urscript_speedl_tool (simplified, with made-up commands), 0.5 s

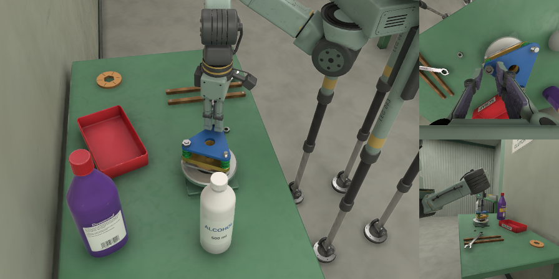R 27 672 694, 0 100 0, -24 0 -97, 27. Base. Camera 816, 1 73 68, 100 -2 0

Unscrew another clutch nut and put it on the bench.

speedl(in_tool([0.005, -0.008, 0.000, 0.00, 0.00, 2.00]), a=5)
rq_move(197)
set_base([0.000, 0.000, 0.000])
